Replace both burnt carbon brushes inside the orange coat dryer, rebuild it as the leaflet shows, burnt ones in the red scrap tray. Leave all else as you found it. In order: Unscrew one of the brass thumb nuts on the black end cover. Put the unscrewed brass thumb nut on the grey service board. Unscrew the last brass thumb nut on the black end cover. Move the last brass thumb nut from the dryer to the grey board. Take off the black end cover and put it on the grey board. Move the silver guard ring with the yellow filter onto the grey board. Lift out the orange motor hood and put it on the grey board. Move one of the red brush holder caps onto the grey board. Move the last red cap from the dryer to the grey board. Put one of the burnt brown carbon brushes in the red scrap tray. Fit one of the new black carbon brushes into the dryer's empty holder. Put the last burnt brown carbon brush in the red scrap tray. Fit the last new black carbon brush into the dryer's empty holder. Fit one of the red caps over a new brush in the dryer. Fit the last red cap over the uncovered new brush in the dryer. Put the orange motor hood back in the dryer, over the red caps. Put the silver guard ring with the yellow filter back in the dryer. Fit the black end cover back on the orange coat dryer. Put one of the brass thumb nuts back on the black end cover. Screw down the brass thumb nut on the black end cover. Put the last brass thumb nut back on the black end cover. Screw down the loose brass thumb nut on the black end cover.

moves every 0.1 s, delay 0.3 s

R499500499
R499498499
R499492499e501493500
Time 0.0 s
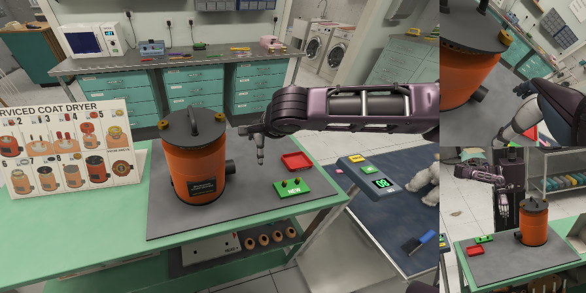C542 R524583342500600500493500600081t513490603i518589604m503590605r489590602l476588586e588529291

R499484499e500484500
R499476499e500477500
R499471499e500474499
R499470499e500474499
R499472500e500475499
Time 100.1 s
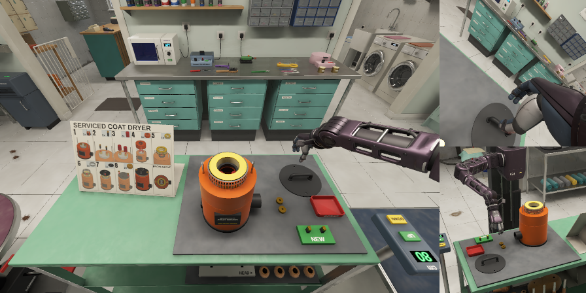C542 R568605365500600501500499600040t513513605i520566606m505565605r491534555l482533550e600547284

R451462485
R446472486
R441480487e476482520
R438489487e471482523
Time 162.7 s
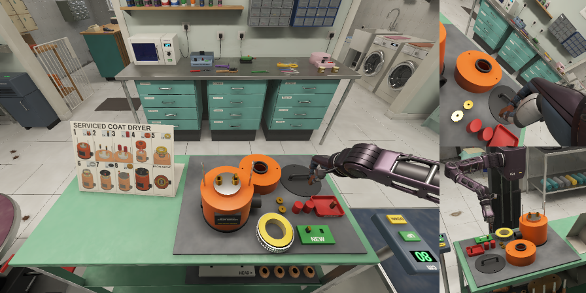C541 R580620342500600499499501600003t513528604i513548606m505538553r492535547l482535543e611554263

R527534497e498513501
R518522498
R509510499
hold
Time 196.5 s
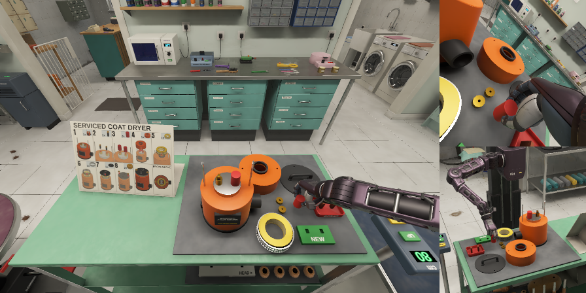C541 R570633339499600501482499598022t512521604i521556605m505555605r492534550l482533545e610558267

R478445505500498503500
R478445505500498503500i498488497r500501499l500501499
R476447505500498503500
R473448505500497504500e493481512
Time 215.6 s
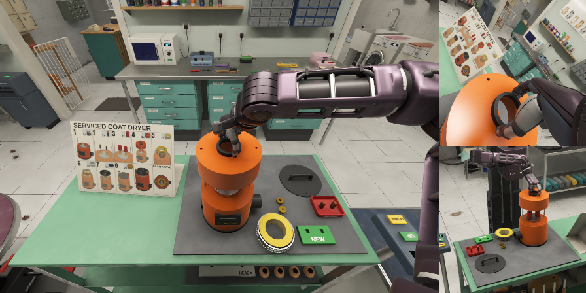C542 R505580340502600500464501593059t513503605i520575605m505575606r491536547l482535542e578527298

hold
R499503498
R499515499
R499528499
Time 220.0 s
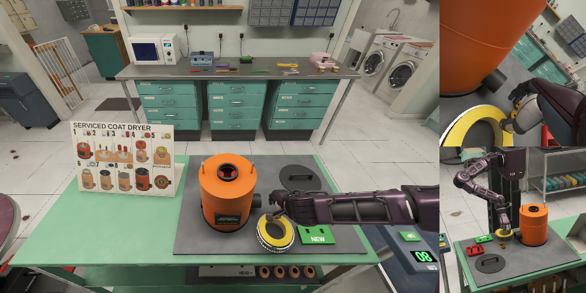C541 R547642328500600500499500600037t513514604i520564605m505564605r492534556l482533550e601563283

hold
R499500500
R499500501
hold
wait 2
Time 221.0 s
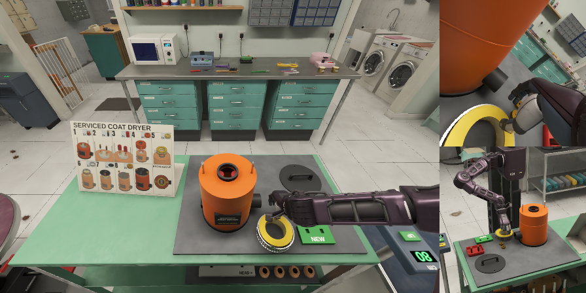C541 R547644329500600500499500600037t513514604i520564605m505564605r492534556l482533550e600564283

R499515500
R499508499i500495500m500495500
Rt500504500i500495500m500495500
Ri500495500m500495500
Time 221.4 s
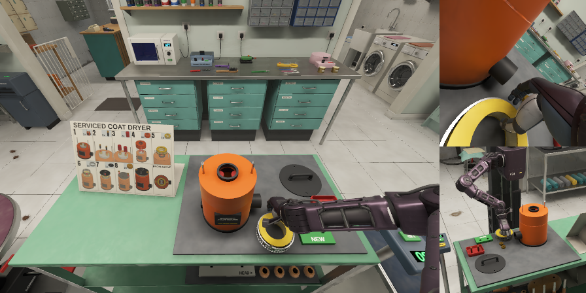C542 R547653328501600500500500600030t513518604i520561605m505560605r492534556l482533550e598569285

Rt500503500i500495500m500495500
Rt500504500i500495500m500495500
Rt500504500i500495500m500495500
Rt500501500i500499500m500499500
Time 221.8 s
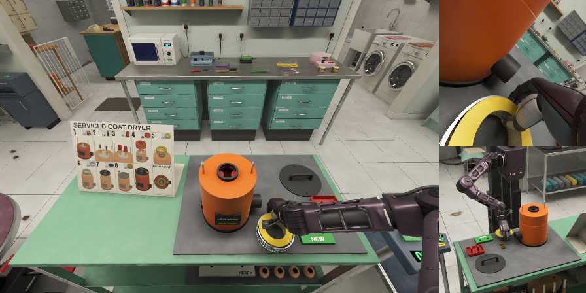C541 R547654328501600500500500600021t513521604i520555605m505554605r492534556l482533550e597570285

Rt500508498i499497499m500497498r500500499
Rt501517495i499493497m500493496r500500497l501500498
Rt502522492i498490496m499490495
Ri499490496l501500498
Rt502521492i498489496m499489495r500500498l500500498
R499494500t502521493r500500498
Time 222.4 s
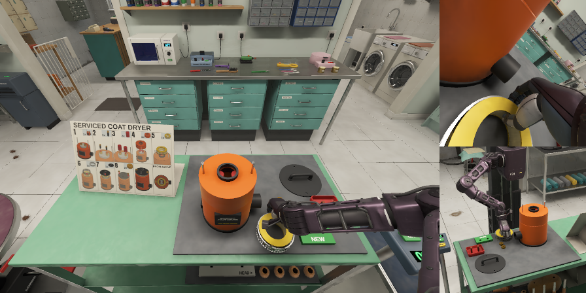C541 R547654328501600500500500600016t513524604i519553605m505553605r492534553l482533548e597570285

R499480500r500500498l500500498
R499464500m500489496r500500498l501501498e510479493
R499450500t502522492m500490496r500500498e512472490
R499443502r500500498l500500498e513469488
R500440506i499490497r500501498l500500498e511470488
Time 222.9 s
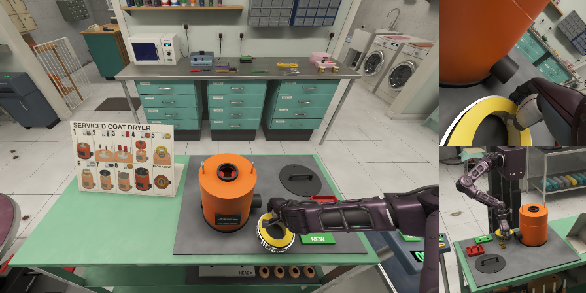C542 R547650328501600500500500600016t513523604i519552605m505552604r492534551l482533546e599566284

R500441511
R501442517r500501499l500501499
R501443522498500500500i499490497r500501499
R502445525
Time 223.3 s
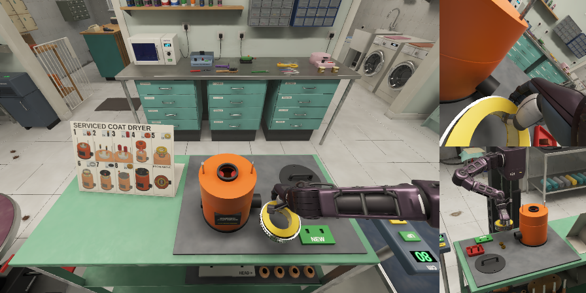C541 R547625331500600500500500600016t513523604i519552605m505551605r492534548l482534543e603555280

R502445527l500501500e495475503
R502446527499500500500r499501499e493476505
R500447527498500499500t501523492e490475508
R492450525e485476513
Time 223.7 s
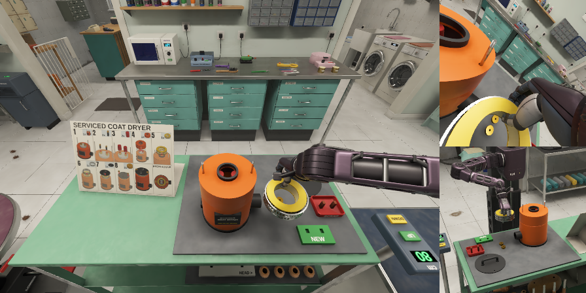C542 R548607339500600499500501600016t513523604i519552605m505551605r492535548l482535543e603546279

R479456522499500500500m500491497e479476519
R461471515499500500500e472479526
R447486507498500500500e465483531
R441497501t502522492m499490496e461486531
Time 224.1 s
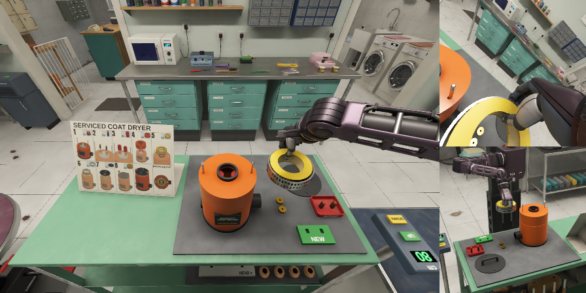C542 R546585350500600497500503600016t513523604i519552605m505552605r491536547l482535543e597536284

R440500499499500500500e457482528
R441503498499500500500e454481525
R445505498499500500500e454487523
R455509498e463496518
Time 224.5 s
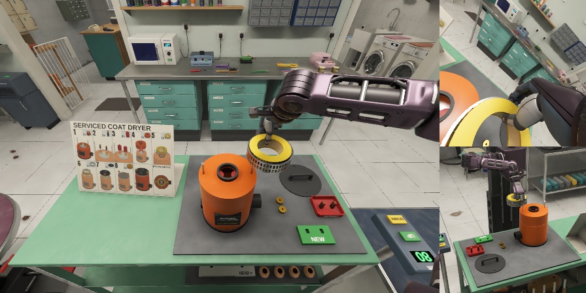C542 R528582352501600495500505600016t512523604i520552605m505552605r491536547l482535543e583530296

R469509499
R483506499
hold
hold
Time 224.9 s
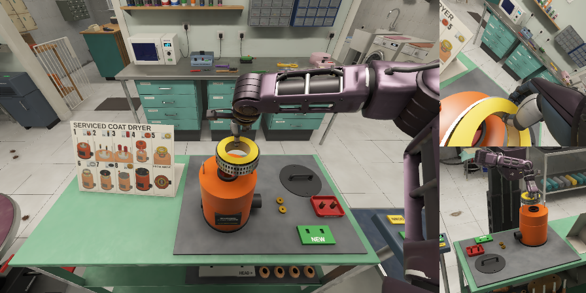C542 R507585352501600493500507600016t512523604i520552605m505552605r491536547l482535543e568526303

hold
R499510497499500500500
R499522497
R499528497499500499500
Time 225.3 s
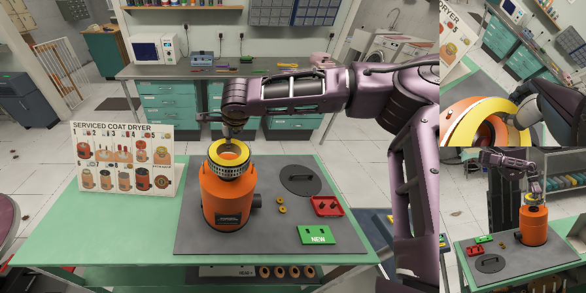C542 R506586352501600494500506600016t512523604i520552605m505552605r491536547l482535543e566527304

R500525498
R500517499
R499510501
R499507501
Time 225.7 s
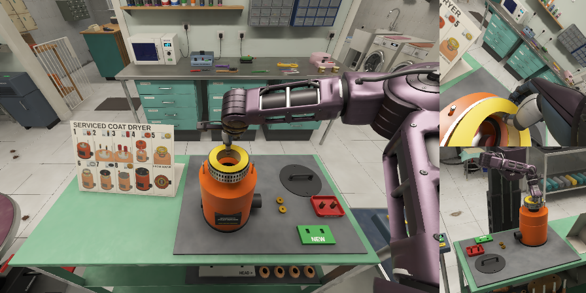C542 R506594352501600493500507600016t512523604i520552605m505552605r491536547l482535543e566532306

R499506500
R499505499
R499504498t502517495i499492498m500493497
R499502498t501506499i500497499m500497499
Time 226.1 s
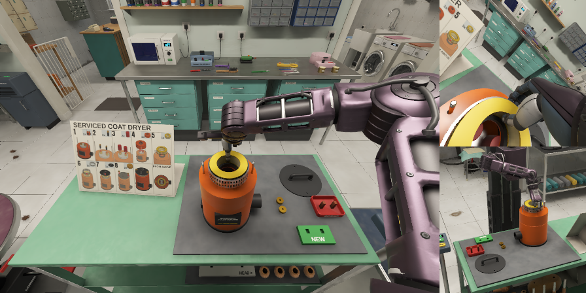C542 R506599352501600493500507600016t512523604i520552605m505552605r491536547l482535543e566534307

R499501499t500499500i500501500m500501500
Rt500497500i500503500m500503500
Rt500496499i500505500m500505500
Rt500491499i500511500m500512500r500499504l500498502
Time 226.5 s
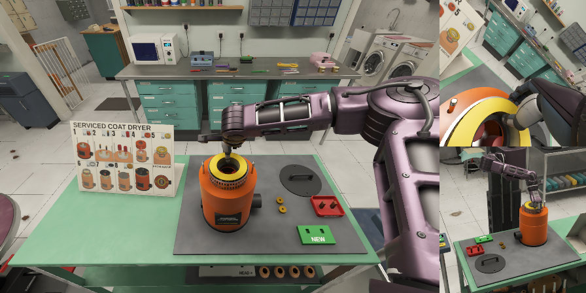C542 R506600352501600493500507600017t513522605i520552605m505552605r491536547l482535543e566535307

Rt500494500i500509500m500509500r500499503l500499502
Rt500497500r500499506l500498505
Rr500500503l501499503
Rt500501500r500500503
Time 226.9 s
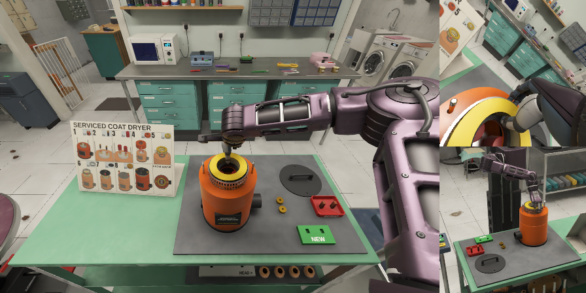C542 R506600352501600492500508600032t513516604i520560605m505561605r491535549l482534544e566535307

R499499498r500500502l501500501
Rl500500501
R499499498l500500501
Rr500500501l500500501
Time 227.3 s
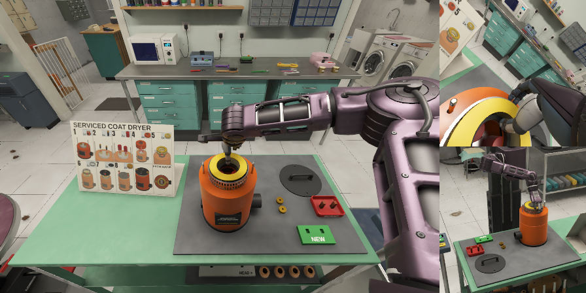C542 R506600352501600492500508600036t513515604i520564605m505564605r491535554l482533548e566535307

Rl500500501
Rr500499501l500500501
R499492499e500493498
R499478499e499486496
R502466498t500505500i500495500m500495500e504481492
R509461495e512481488
R523469497t500501500i500499500m500499500e522487485
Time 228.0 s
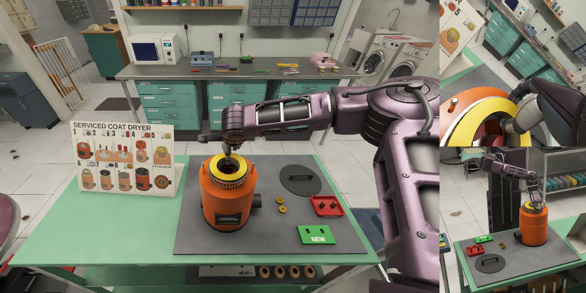C542 R506599352501600492500508600036t513515604i520564605m505564605r491534555l482533549e566532306

R539482503501500500500t500507499i500497499m500497499r500500499e533497482
R551495509t500502500i500499500m500499500r501500500e538506480
R555501512501500500500t500507499i500496499m500496499r500500499e539511479
R555504513t500498500i500501500m500501500r500500501e535513480
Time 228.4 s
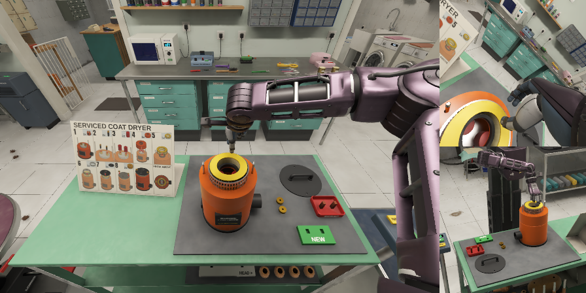C541 R512586352501600493500507600029t513518604i520560605m505560605r491534555l482533549e574528301

R553509513501500500500i500501500m500501500e531515481
R551516513t500497501i500501501e527518483
R549524513502500500500e523520485
R545532513
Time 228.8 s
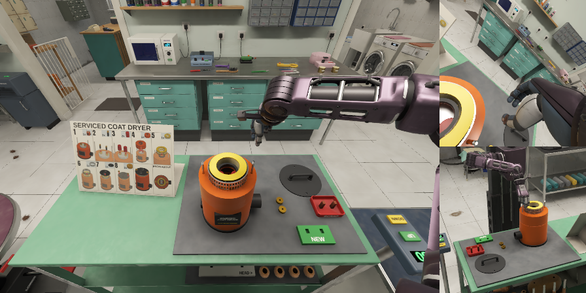C542 R536587357501600494500506600025t513521604i520559605m505558605r492534556l482533550e587532293

R540537513
R537541512501500499500
R536541512502500500500
R536542512
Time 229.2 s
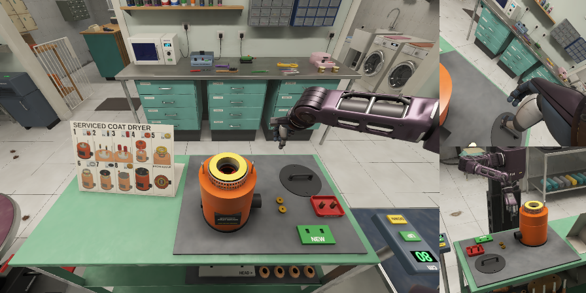C541 R554599363500600495500505600026t513520605i520558606m505559605r492534556l482533550e595540289

R536542511502500500500e502519501
R535542511e499518503
R534542512502500500500e496519506
R534542512
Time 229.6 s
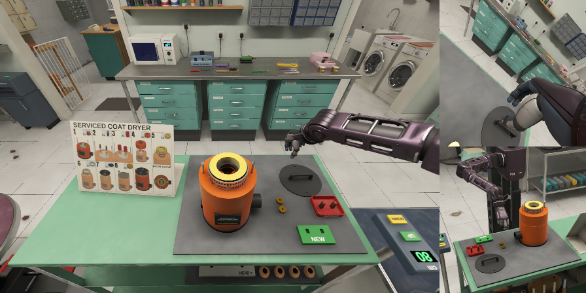C542 R567613367500600497500503600026t513520605i520558606m505559605r492534556l482533550e597549288

R534541512502500500500
R531536510
R525529508
R516519506
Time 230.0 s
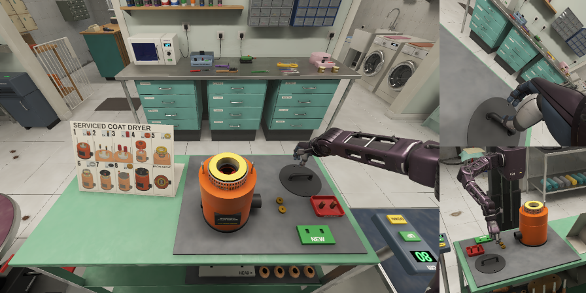C542 R583632372500600498500502600026t513520605i520558606m505559605r492534556l482533550e594558291

hold
hold
R499498499
R499499499
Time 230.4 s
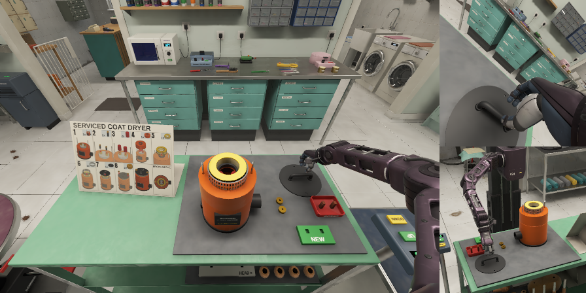C542 R590641375500600499500501600026t513520605i520558606m505559605r492534556l482533550e591566293

hold
R498501499
R498509498501499500500
R498519497
R498523497
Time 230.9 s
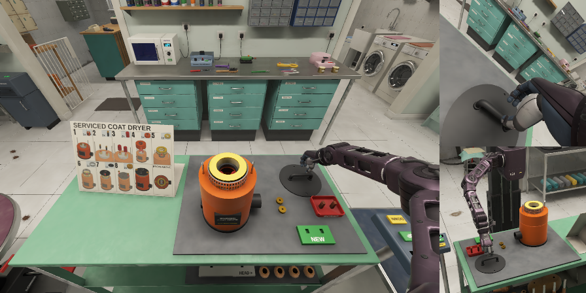C542 R590641375500600499500501600026t513520605i520558606m505559605r492534556l482533550e591566293

R498520498t500506500i500494500m500496501
R499513499
R499507499t500506500i500494500m500495500
R499502499t500505500i500494500m500494500
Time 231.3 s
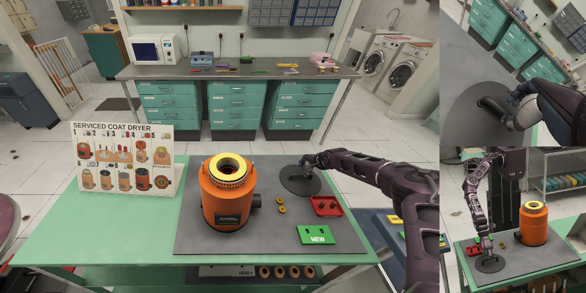C542 R590648375500600500499500600026t513520605i520558606m505559605r492534556l482533550e589571294

Rt500505500i500494500m500494500
Rt500501500i500498500m500495500
Rt500504499i499496499m500498499
Rt501510496i499493497m500496497r500500498l501500499
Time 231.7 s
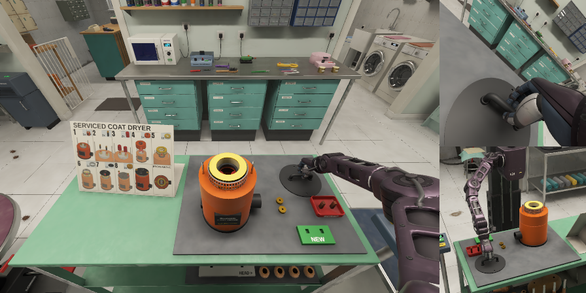C542 R590651375500600500499500600011t513527605i520551606m505552606r492534556l482533550e588573294

Rt501517494i498491496m500493496l501500498
Rt502518493i498490496m500492496r500500497
Rl501500498
Rt502517494m499493497r500500498l500500498
Rr500500498
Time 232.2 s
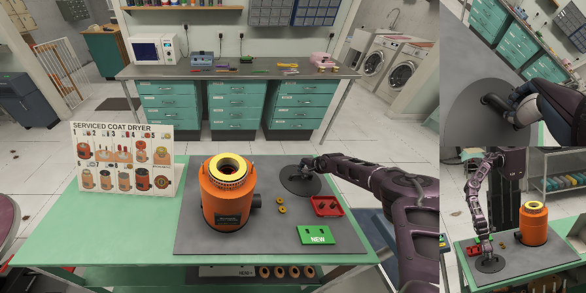C542 R590651375500600500499500600009t513529604i520550605m506550605r492533553l483533547e588573294

Rr500500498l500500498
R499497499
Rr500500498l500501498
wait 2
R498482498r500501498l500501499
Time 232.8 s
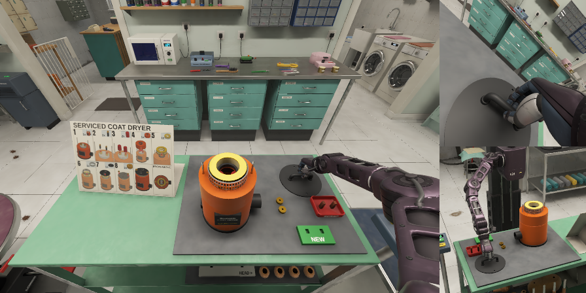C542 R590651375500600500499500600009t513528604i520550605m505550605r492533550l482534544e588573294

R496464497500499500500e514472495
R489449495501493500500e519464490
R482444491500487500500e519466487
R475443489500482500500
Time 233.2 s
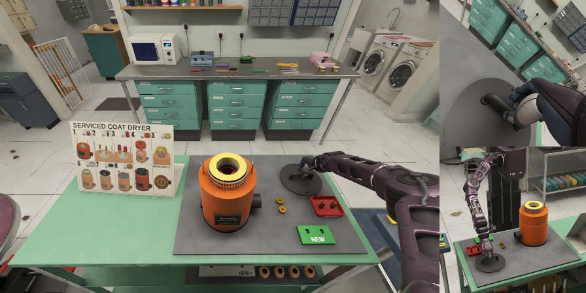C542 R589643374500600500498500600009t513528604i520550605m505550605r492534548l482535543e591568293

R471444487500480500500r500501499
R469445487500478500500
R469444487499477500500
R469445487499478501500
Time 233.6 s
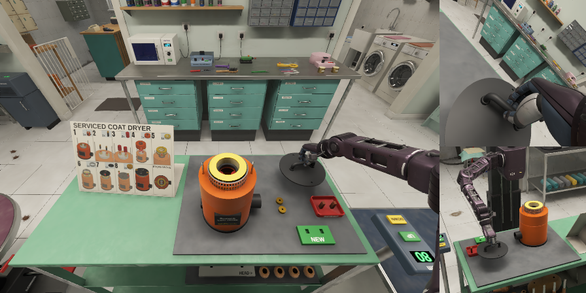C542 R582625371501600501478499598009t513528604i520550605m505550605r492534548l482535543e597556287

R468444486499478501500
R468445486500477501500e500482497
R467446486500477500500
R463450485500476500500
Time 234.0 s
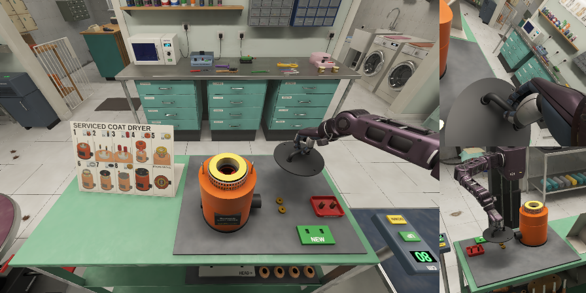C542 R569601366500600500448500585009t513528604i520550605m505550605r492535547l482535543e600550284

R458456483499476500500
R452464480499475500500
R447473477499474500500
R443485476500475500500e487492513
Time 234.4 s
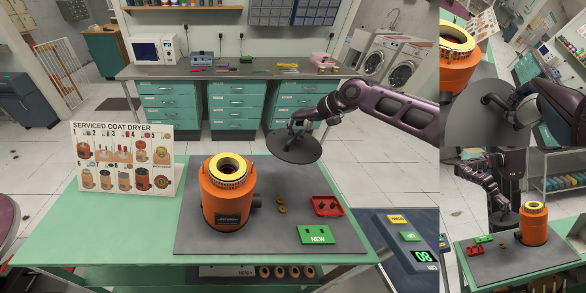C542 R557585361500600500427500568009t513528604i520550605m505550605r492535547l482535543e598544285

R441494475500476501500e485494515
R441500475500477501500e483495516
R442504475499478501500
R443506475499478500500
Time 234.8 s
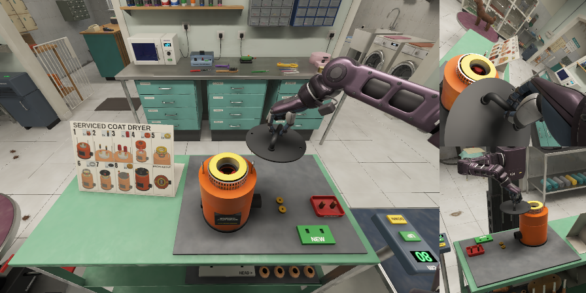C542 R533578352500600500407500537009t513528604i520550605m505550605r492535547l482535543e593540290

R445507476500479500500
R454506480500483500500
R465506485500487501500e482500513
R480503491500493501500
